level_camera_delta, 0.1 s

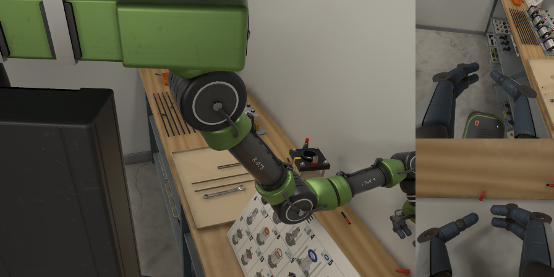R 576 783 667, 8 100 2, -38 1 92, 19, tips 0 -19 130, 12 18 130, -12 18 130. L -525 648 968, 6 65 76, 98 -18 8, 20, tips 0 19 145, 12 -18 147, -12 -18 147. Base. Camera 1780, 0 55 83, 100 -1 0

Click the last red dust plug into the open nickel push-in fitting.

R503550496500500500501t500500500i500499500m500500500 L500500500500500500499t500499500i500499500m500501499 B500500500
